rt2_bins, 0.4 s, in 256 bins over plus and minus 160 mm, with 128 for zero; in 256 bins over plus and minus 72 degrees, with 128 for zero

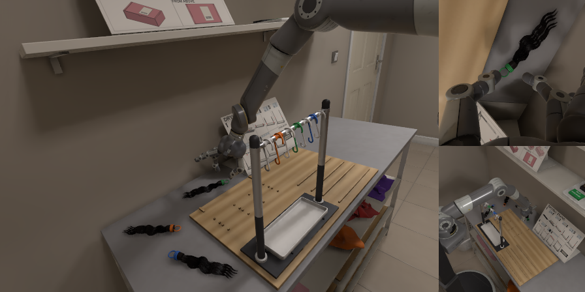R 769 -177 78, 37 7 -93, 92 7 38, 40, tips 0 -32 176, 30 124 157, 0 30 178, -30 122 159. Base. Camera 314 541 588, 49 -76 -42, -86 -49 -12

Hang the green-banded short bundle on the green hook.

0 139 127 127 142 148 70 189 128 128 128 128 128 128 128 128 128 128 128 128 128 128 128
